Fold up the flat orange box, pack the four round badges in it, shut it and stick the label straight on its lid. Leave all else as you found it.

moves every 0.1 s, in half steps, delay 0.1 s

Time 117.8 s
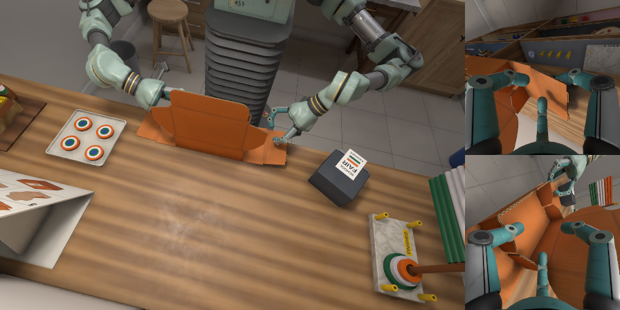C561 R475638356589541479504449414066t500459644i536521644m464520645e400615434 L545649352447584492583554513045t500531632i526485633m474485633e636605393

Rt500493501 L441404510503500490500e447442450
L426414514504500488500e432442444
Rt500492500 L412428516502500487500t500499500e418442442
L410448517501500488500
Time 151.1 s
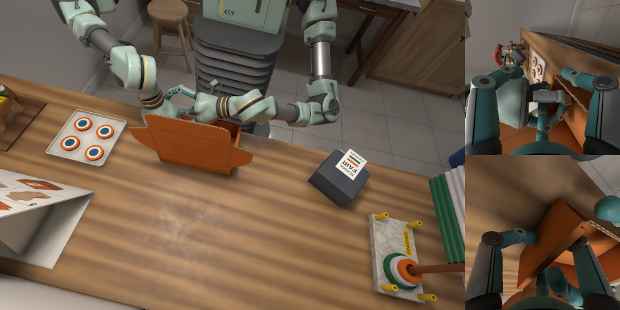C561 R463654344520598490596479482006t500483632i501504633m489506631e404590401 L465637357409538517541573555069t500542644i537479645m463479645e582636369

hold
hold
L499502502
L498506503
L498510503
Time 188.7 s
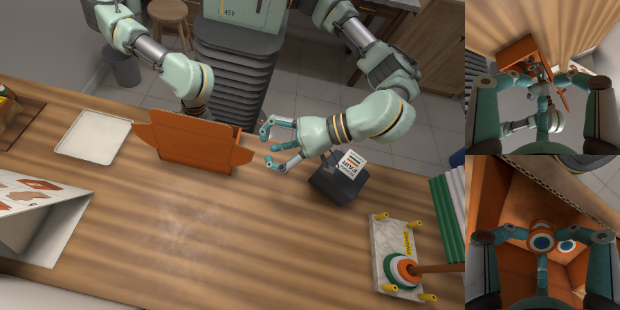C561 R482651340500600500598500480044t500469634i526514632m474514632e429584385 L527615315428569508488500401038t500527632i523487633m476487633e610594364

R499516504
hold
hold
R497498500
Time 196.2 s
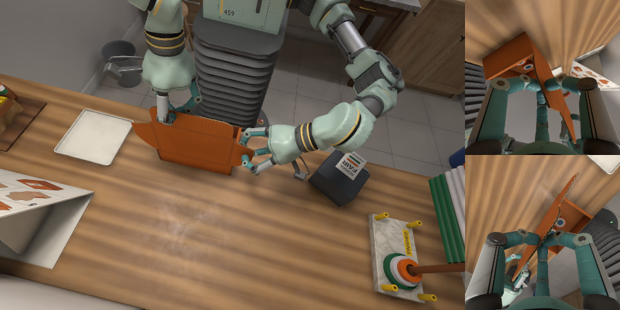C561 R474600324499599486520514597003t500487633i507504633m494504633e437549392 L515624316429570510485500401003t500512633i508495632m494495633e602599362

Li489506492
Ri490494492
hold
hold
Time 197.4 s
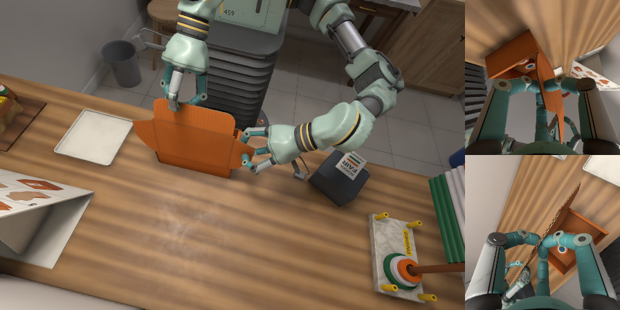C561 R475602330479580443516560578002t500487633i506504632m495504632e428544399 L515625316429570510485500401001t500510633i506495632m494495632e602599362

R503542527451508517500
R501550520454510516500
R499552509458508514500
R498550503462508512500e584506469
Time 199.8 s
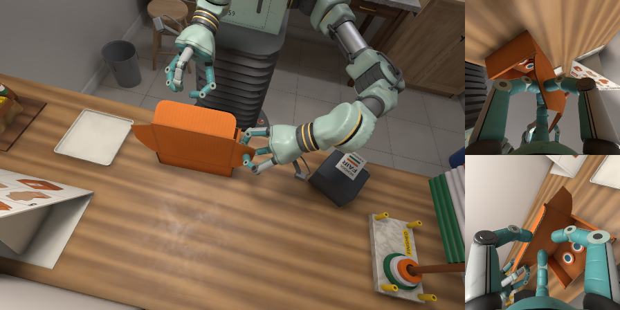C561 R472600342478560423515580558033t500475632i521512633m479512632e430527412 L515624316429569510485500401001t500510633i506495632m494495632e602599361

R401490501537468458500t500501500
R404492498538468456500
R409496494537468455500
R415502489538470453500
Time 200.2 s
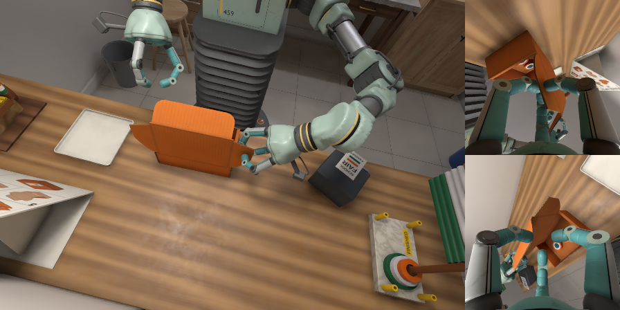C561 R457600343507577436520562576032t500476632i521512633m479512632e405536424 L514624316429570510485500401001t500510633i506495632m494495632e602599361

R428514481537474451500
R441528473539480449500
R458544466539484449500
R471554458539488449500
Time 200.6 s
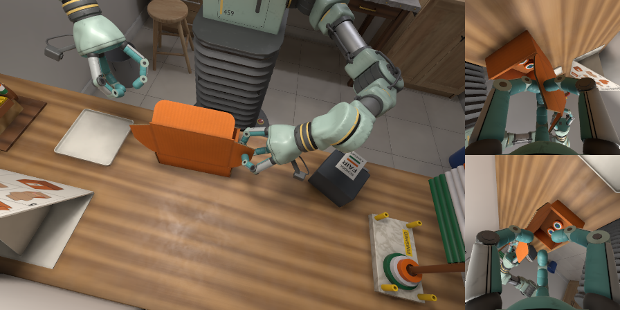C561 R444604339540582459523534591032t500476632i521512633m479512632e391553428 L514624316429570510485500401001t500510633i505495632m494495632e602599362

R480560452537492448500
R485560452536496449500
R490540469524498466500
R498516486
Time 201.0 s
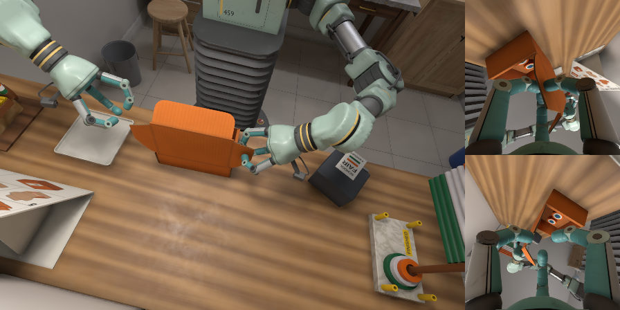C561 R441615331567571480525503597032t500476632i521512633m479512632e393568415 L514624316429570511485500401001t500510633i505495632m494495632e602599362

hold
hold
hold
R500498503
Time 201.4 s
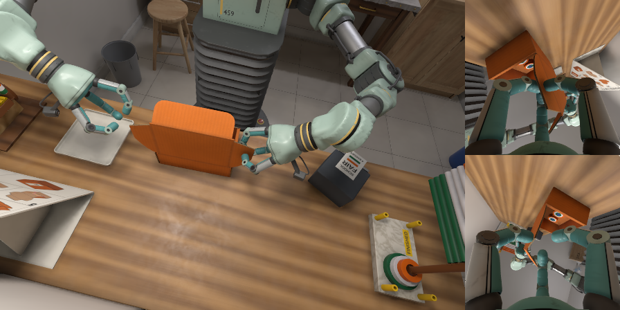C561 R441615330570569482525500597032t500476632i521512633m479512632e395572412 L514624316429570510485500401001t500510633i505495632m494495632e602599362

R500498503500500500500
R510508500i499499499
R525522493500496500500t500503499i496498498m504498499
R535532488t500503500i497498500m502498500
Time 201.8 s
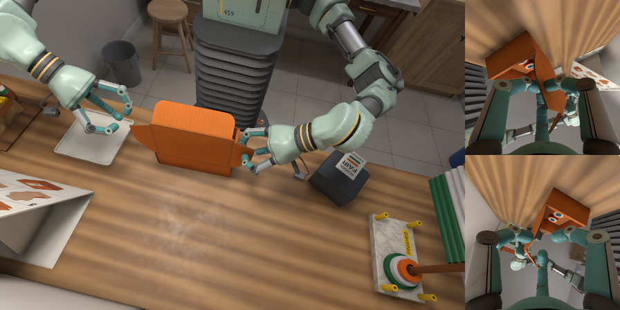C561 R442617330570569482525500597032t500476632i521512632m479512632e395572412 L514624316429570511485500401001t500510633i505495632m494495632e602599362

R534532487t500501499i498499499m502499499
R527526490t500504498i494497497m506497497
R525522493t500499500i499500500m501499500
R519516494t500502499i496498498m504498498
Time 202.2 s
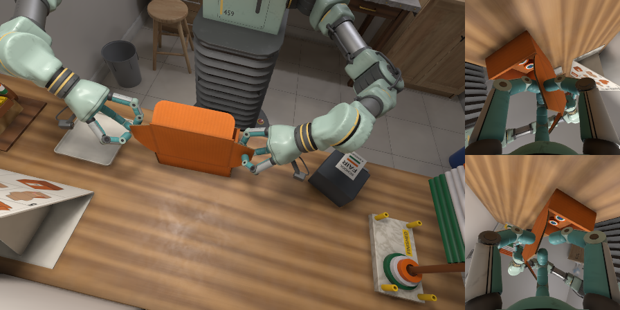C561 R447623327570569483523500597022t500480631i516509630m484510631e398575408 L514624316429570511485500401001t500510633i505495632m494495632e602599362

R514508498t500499501i500500501m499500501
Rt500503500i496498499m504498499
Rt500500501i503502502m498501502
Rt500500501
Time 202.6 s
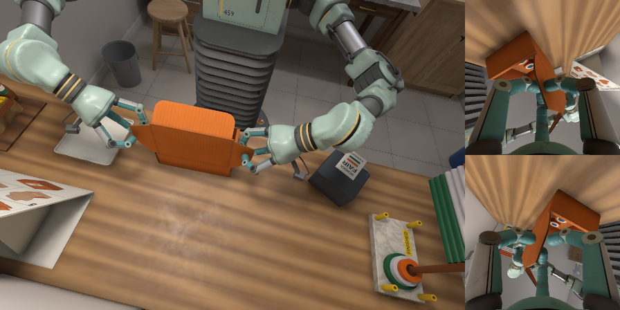C561 R449624326570569483523500597019t500481631i514508631m485509631e399576406 L514624316429570511485500401001t500510633i505495632m494495632e602599362

Ri504502502
Rt500499501
hold
hold
R502498504
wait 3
Rt500506500i496498500m504498500 Lt500490493i489508490m511508490
Lt500489492i488508489m512508488
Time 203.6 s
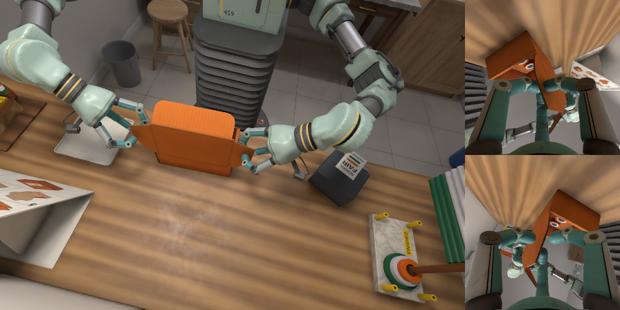C561 R450625326570569483523500597024t500480633i518510632m483510632e399576406 L514624316429570511485500401001t500510633i505495632m494495632e602599362

Ri496497500m504498500
Rt500504500i496497500m504498500
Rt500504500i496497500m504498500
Rt500504500i496498500m504497500
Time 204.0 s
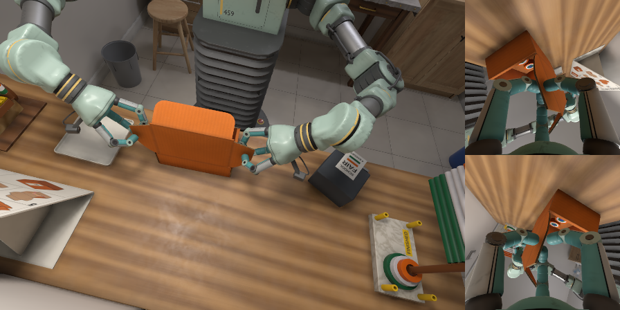C561 R449625326570569483523500597014t500486633i513507633m487508632e399576406 L514624316429570511485500401000t500510633i505495632m494495632e602599362

Rt500504500i495498500m504497500
Rt500499500i495498500m504497500
Rt500499500i495497500m504497500
Ri500500499m505497499
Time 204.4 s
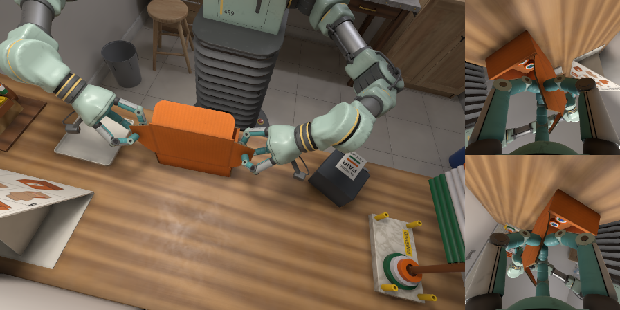C561 R449624326570569483523500597005t500489633i508505633m491506633e399576406 L514624316429570511485500401000t500510633i505495632m494495632e602599362

Rt500501499i499499499m501499499
Rt500506496i494496495m505496495
Rt500509494i489493491m510493490
Rt500511492i486492488m514492488
R500496503
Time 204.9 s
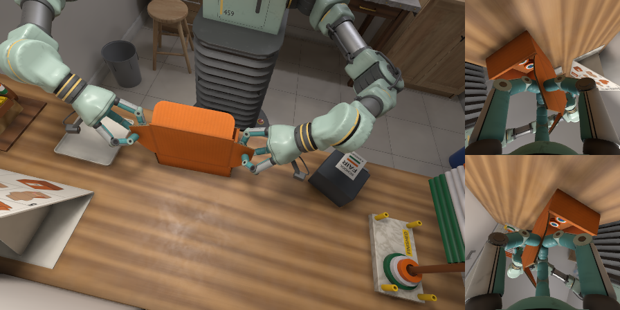C561 R450625326570570483523500597001t500489632i506504632m494504632e399576406 L514624316429570511485500401000t500510633i505495632m494495632e602599362

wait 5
L503498502
hold
hold
hold
hold
Re502522494
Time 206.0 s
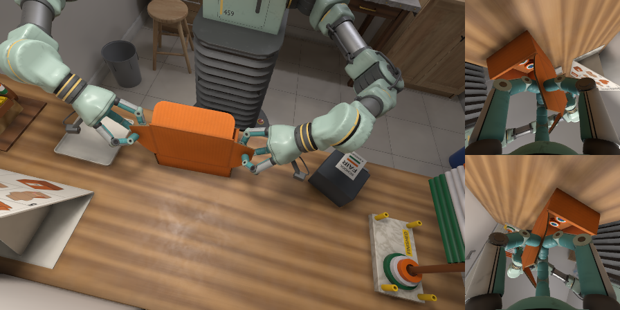C561 R450625326570569483523500597001t500489632i505504632m494504632e399576406 L514624316429570511485500401000t500510633i505495632m494495632e602599362

Re500534493
Re500538493
Re501538496
Re503538492
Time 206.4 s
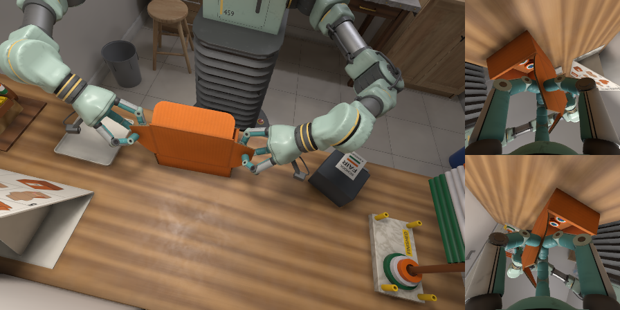C561 R450625326570570483523500597001t500489632i505504632m494504632e398582406 L515624316429570511485500401000t500510633i505495632m494495632e602599362

R501496506500504500500e498538499 L502498504500494500500
R502498514498524499500 L503498507500474500500
R507498522500544497500 L503500510500452503500
R511498530498558496500 L499500519499440504500
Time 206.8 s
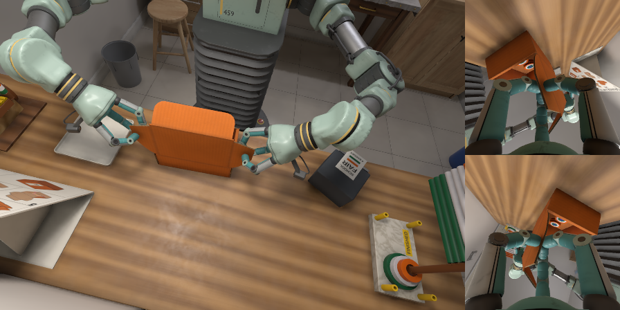C561 R450625326569570480527500596001t500489632i505504632m494504632e396587408 L514625316429570507490500400000t500510633i505495632m494495632e604600362

R515496530498562496500 L497500525499436504500
R519496526498560496500 L493500527499440504500m512509489
R522496521496558495500 L490498527499442504500
R526496519496556495500t500511493 L484498526498444506500
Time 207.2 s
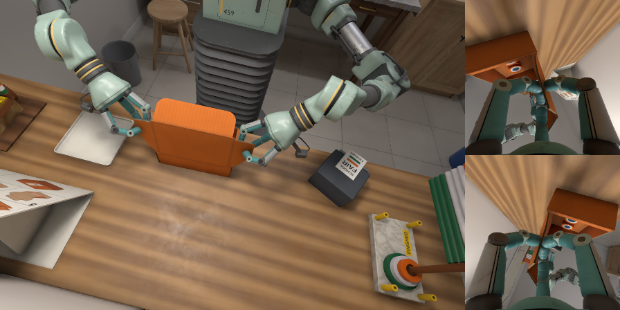C561 R452625331556568453564501577001t500489632i506504632m495505632e386586422 L514625319431568476532500405001t500510633i506495632m494495632e614604368

R529498518496554495500 L480498525497444505500
R531496515498556496500 L475498524497444505500
R534498512497558498500m512492489 L474496523498442503500
R531496508497554498500 L474496519498446503500
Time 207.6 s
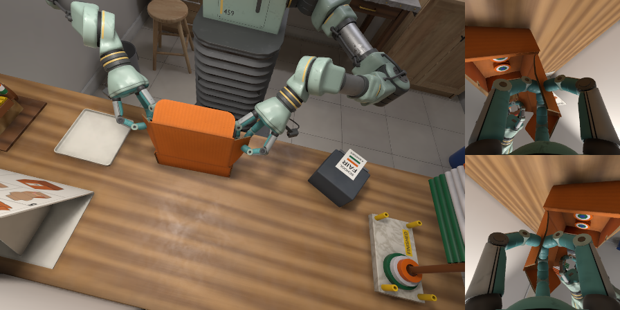C561 R455625333540566437584500554000t500489632i505504632m494504632e385584424 L512625322440566455560499420000t500510633i505495632m494495632e612605367

R527496504496544499500 L475496514498456503500e442488471
R523496502496536499500 L475496511498464503500e452448471
R523496502497532500500 L476496510499468502500
R524496500498534499500 L479496509497468500500e444344475
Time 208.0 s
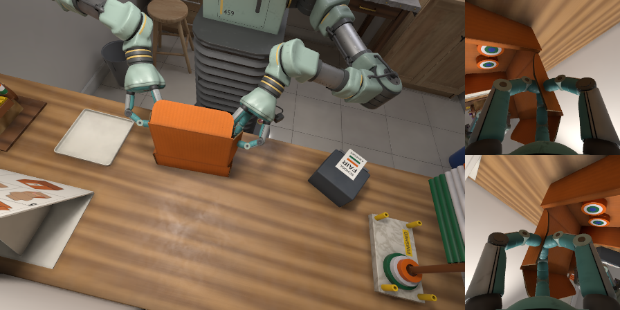C561 R458625333520564426597500526001t500489632i505504632m494504632e389584418 L509625324455564438581500442001t500510633i505495632m494496632e604602363

R526496499498534499500 L480498508497468500500e431322483
R528498498497534500500e553464442 L482496504497464500500e415324491
R530500496497536500500e573414439 L482496502498460499500e396376495
R529498494497542500500t500512492e598380435 L476496500497456498500e386424495
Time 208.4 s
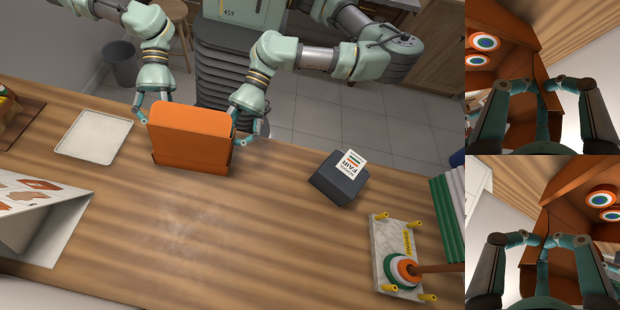C561 R460624332503563422600499504001t500488633i504505632m494504632e396582409 L506625324469563429592501461001t500511633i505495631m494496632e593574359

R526496491498542503500e600394441 L477496498496458499500e390456496
R518494496498528503500e572440460 L483496500497472500500
L489496502
hold
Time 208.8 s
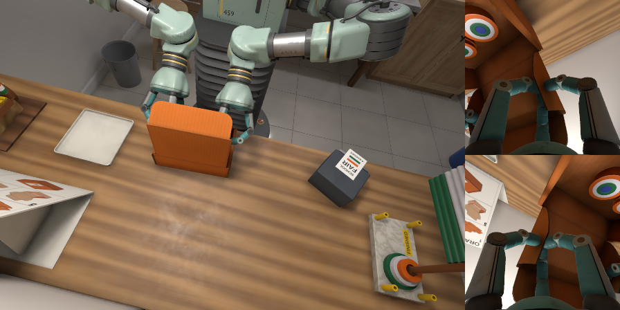C561 R463624331483561423598499478001t500488633i504505632m493503632e412563399 L504625323489562422599501486001t500511633i505495631m494496632e575563359

Ri489490489
hold
R505498503502492501500t500508495i493493493m509495493 L499496504498508499500t500492495i493506493m509505493
R498498506502478501500t500502499i498498499m502499499 L508496506498522499500t500498499i498501499m502501499
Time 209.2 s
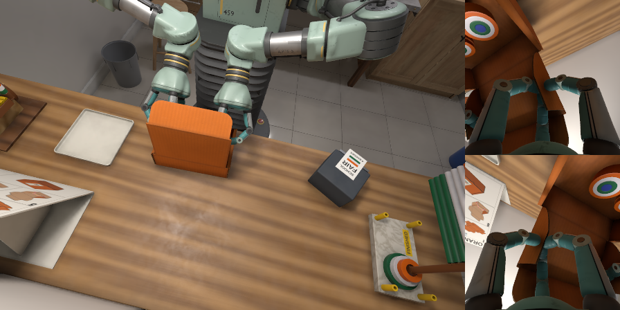C561 R463624331483561423597499477001t500488633i504505632m493503632e412563399 L503625323489562422599501487001t500511633i505495631m494496632e574563359

R486498512502462501500t500499500i501501500m499501500e429540545 L520496507500538497500t500501500i501499500m499499500e576512507
R474494519500448503500t500498500i502502500m498501500e402554573 L529494508501552498500t500502500i502499500m498499500e617532512
R463484528499440502500t500497499i503502499m498502499e393546596 L541484514501560498500t500503499i503498499m497498499e645546524
R454466544499440502500t500495499i506504499m495504499 L559466527500560500500t500505500i506497500m495497500e664540542
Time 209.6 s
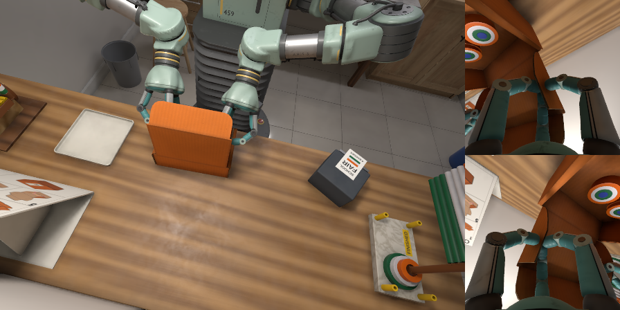C561 R461624333498562421600500497005t500486633i506506633m491504633e401568406 L506624324475562425595500468005t500513634i506495632m492496633e586565360

R451454556503444500500t500487500i514507500m488508500 L568452536502556501500t500514500i513493500m488493500e654514560
R460456550511450495500t500483502i520510502m481511502 L558456532509550501500t500518501i520490502m482489501
R467466533516456492500t500483508i524512512m477513511e460496574 L545466520518544503500t500517507i524487512m478487511
R472474519521460488500t500478513i521511513m480512512e476506544 L534474507523540502500t500524512i525486514m476486514e564506541
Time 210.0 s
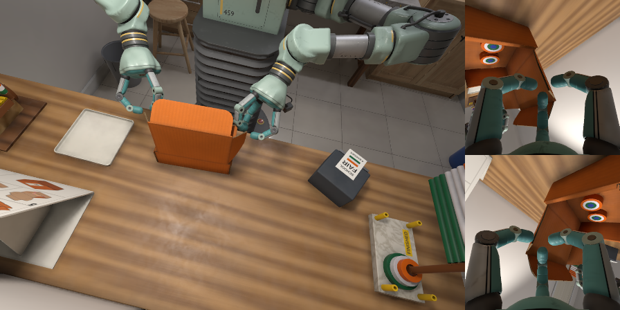C561 R454618341525563427595500532031t500473634i518512633m481511633e385569428 L516618330451563440577501437030t500527634i518489632m481489632e614569369

R471476516523460489500i517509510m484509510e483518527 L533476506526540501500t500517511i518490511e551518531
R473474518524458490500i511505505m490506505e491518513 L531476508528542502500e535524520
R473474520524454490500i506503502 L533474509528544502500e524526512
R476472520525450489500 L534472507528548502500e506516502
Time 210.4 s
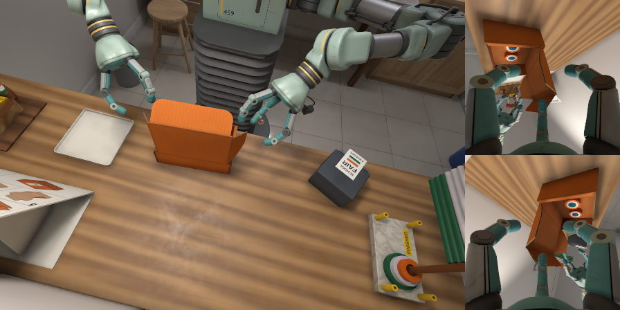C561 R448614345545570445584488553079t500452647i541524646m459524646e381571435 L522614331438570465559512420082t500549647i542475646m458476646e625571376

R478472507521444491500t500499500 L524472497522554501500t500501499m499499500e484514484
R485472487516440494500t500499500 L510472483516560502500e455504466
R501474454502440501500 L486476458503562500500t500501500e423502446
R516482423487444505500 L461482433486558500500e396494436
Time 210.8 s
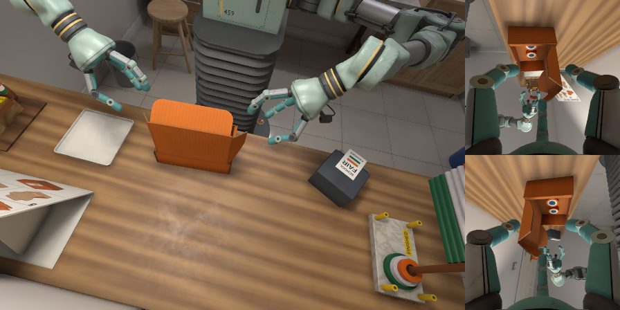C561 R444609347563573473561474575084t500451647i543525647m457525647e384572429 L526609331432573497531525408084t500550646i543475647m457475646e624573374

R529484400473448510500 L440486416471554499500
R533490391467450511500 L433488408466548500500
R527490414471462509500 L445490429470536501500
R515494454 L471492462482520502500
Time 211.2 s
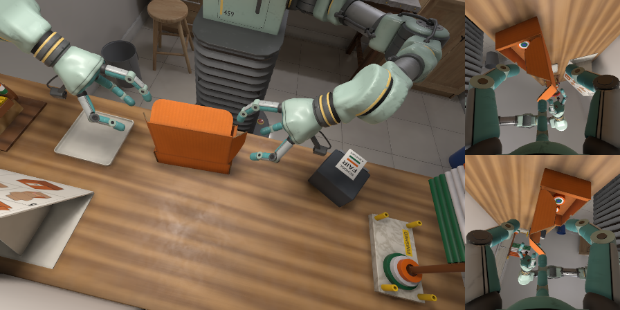C561 R448607330567573488532487594084t500450647i543525647m457525647e399570408 L517607317433574512497514401084t500550647i543475647m457475646e603572363

hold
hold
R499496504499500502500
R499498502499500502500
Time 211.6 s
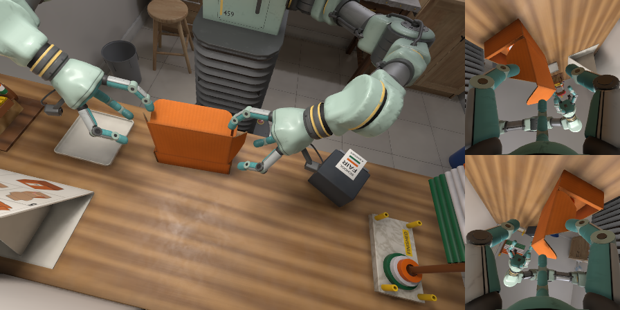C561 R450606324566574488524494597084t500450647i543525647m457525647e406570402 L513606312434574512488506401084t500550647i543475647m457475646e596571361

hold
hold
L500498503
L500498503
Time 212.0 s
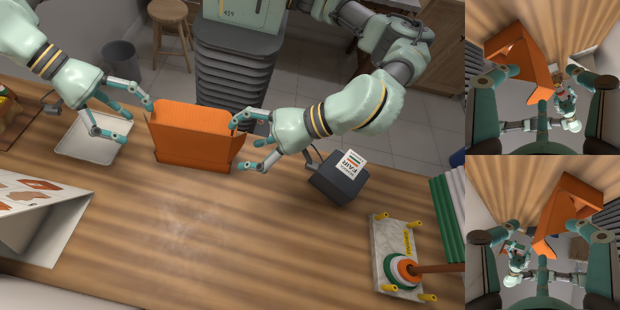C561 R450606324566574488524494597084t500450647i543525647m457525647e406570402 L513607312434574512489506401084t500550647i543475647m457475646e596571361

hold
hold
R507520500500496500500 L495510507500498500500
R513540502500492500500 L491520513500496500500
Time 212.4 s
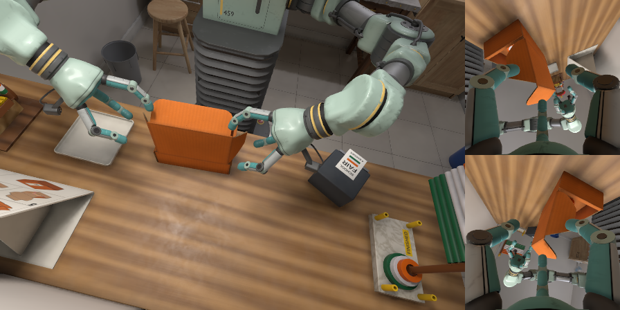C561 R450607324566574488524495597084t500450647i543525647m457525647e406570401 L513607312434574512489506401084t500550647i543475647m457475646e596572361

R523544516 L487528518500494500500
R530526534 L486528520500494500500
R542510537 L484522533
R555504529 L481514548498498499500
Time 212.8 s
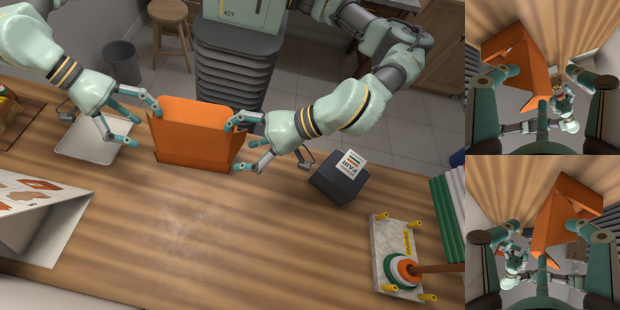C561 R454613327566574490521494598084t500450647i543525647m455525647e405573402 L511612314434574510492506401084t500550647i543475647m457475646e598574361

R564502516m502500500 L469508547
R564506511m502501500 L456506538
R547514516 L443504528
R528526527m502501500 L442504527
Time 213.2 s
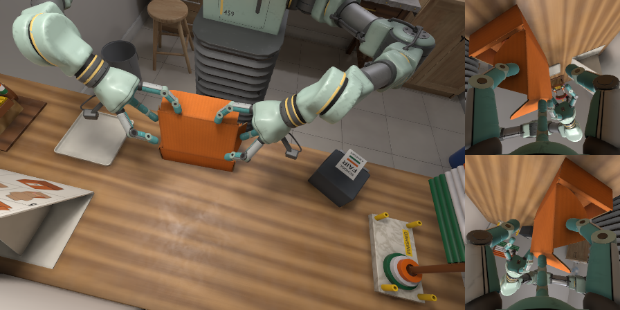C561 R465614330566574490521494598086t500450647i545526647m456525647e403574403 L505614322434575509493505400086t500550647i546475647m457475646e599575361

R510536534i497499500 L456512530i496501500
R503544534m504500500 L475524536i492501500
R498546528 L495534535i489501500
R495548521i496499500m506497500 L504540532i487501501
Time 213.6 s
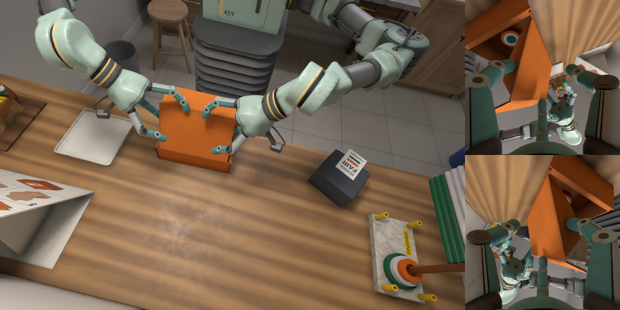C561 R467620335567574491520494598089t500450647i545525647m453529646e400576405 L499617327435575509492505400089t500550647i551474646m457475646e596575360

R491550513i496499500m509494501 L509542526i487501501
R487550508m512491501 L512542518i489501500
R478540504m514489500 L514540512i492500500
R472530502m515488500 L516538509
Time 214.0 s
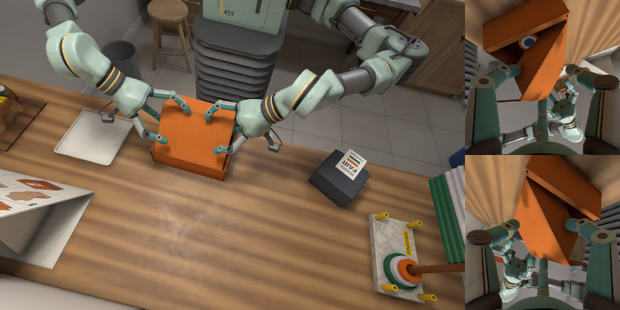C561 R465628338567574491520494598090t500450647i544524646m450531646e397581408 L500625331434575509492505400082t500550647i540476647m457475646e600580361

R476516500i497501500m515489499 L520532502
Rm514490499 L525524496i499499500
L522512493i504500500
L512504496i506500500
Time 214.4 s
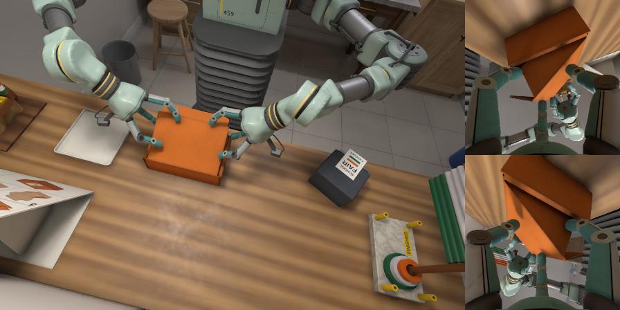C561 R461631337566574490521494598078t500450647i543526647m463519646e396583409 L504631331434575509492506400083t500550647i537475647m454474646e604584362

R502498501m502500500 Li506500500m503502500
Rm500502500
Rm498504500 Lm504502500
Rm497505501 Lm504503500
Ri499499500m496505501 Lm505503500
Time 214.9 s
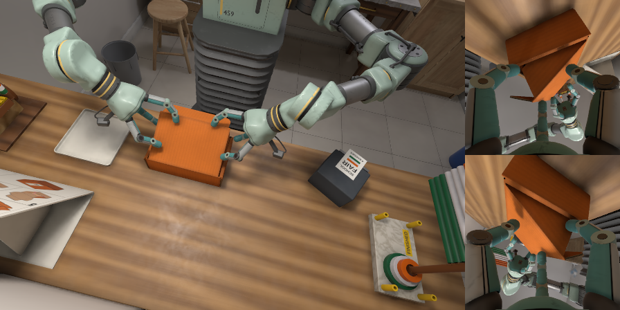C561 R461631337566574490521494598078t500450647i543526646m463520646e396583409 L504631331434574509492506400086t500550647i543475647m454474646e604584362

Rm495505501
R503498502m495504500
Ri499499500 Lm505503500
Rm498500500
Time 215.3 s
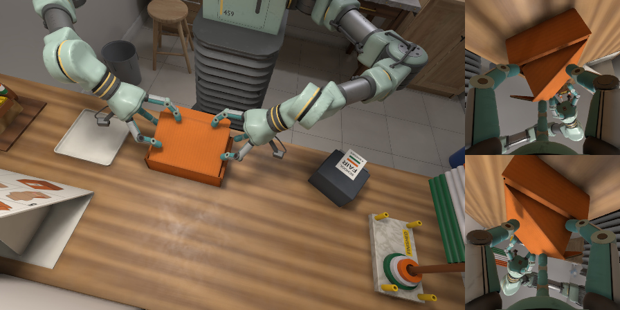C561 R462631337566574490521494598082t500450647i543526646m459525647e396583409 L504631331434574509492506400085t500550647i543475647m455474646e604584362

Ri499499500
Lm505503501
hold
R492480504t500502500i497498500m503498500 L499504492502502497500
R473448510502502501500t500507499i492495499m508495499e492468514 L494510474506504495500m505504500
R461428524503516507500t500507499i491495499m508495499 L490516459510506493500
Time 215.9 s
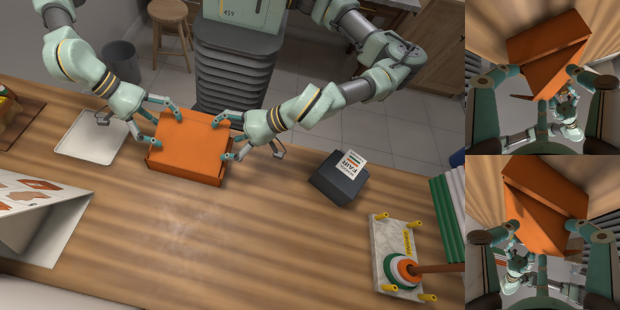C561 R461630338566574490521494598081t500451647i542524646m458524647e396583409 L504632330434575510492507401085t500550647i543475647m456474647e604584362

R462430539507534517500t500501500i501500500m499500500 L488518452511508491500m505504499
R477446553510550524500t500497501 L486518451511508488500
R488458558511558530500 L485518452511510488500
R500466556511562530500m499501500 L487520459518508496500m501500500
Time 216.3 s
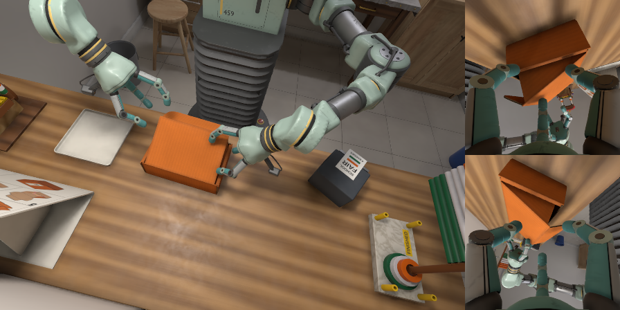C561 R455619344554582480542493590076t500454647i540523646m460523647e391572417 L502635321440577519488514402081t500550646i543475647m460478646e592585358

R510472551514562529500 L492526470528504505500m500499500
R533480543514562529500 L497526483532500510500m499499500
R564488538514562529500 L501524498527498510500m498498500
R592496529512560528500 L501526506521498505500t500506501m497498500
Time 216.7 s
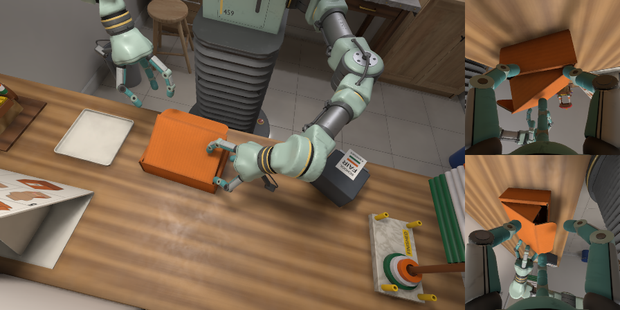C561 R457614353528591471574499567078t500453647i541523646m459523647e392559423 L501636315437572531485527405078t500545645i543475647m460477646e578588356

R615504521511556525500 L500528510t500507502m497498500
R626510513511550523500e649434407 Lt500509502
R629514508509544521500 Lt500510502
R622516501507534515500 Lt500512502
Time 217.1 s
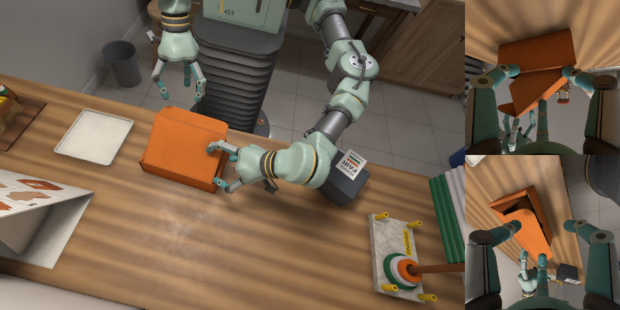C561 R479616357500596473593510535078t500453647i541523646m459523647e420542405 L501636315434568532485530406080t500544645i543475647m457475646e577590355

R613524492504520508500 Lt500513502
R585522487 Lt500514502
R544514490 Lt500514502
Lt500515502
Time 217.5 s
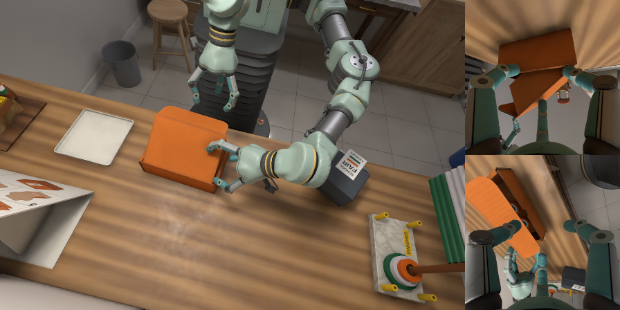C561 R496619355493597475595513527078t500453647i541523646m459523647e436542396 L501636315434568532485530406080t500545646i543475647m457475646e577590355

Lt500516502
R497498500 Lt500517502
Lt500518501
Lt500518501
Lt500519501
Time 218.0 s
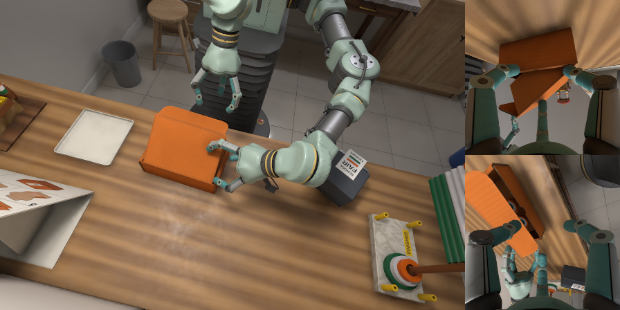C561 R496620355494597475595513527078t500453647i541523646m459523647e438542396 L501636315434568532485530406081t500546646i543475647m457475646e577590355

R495500497
Lt500520500
R494500498 Lt500521500
R496500499
hold
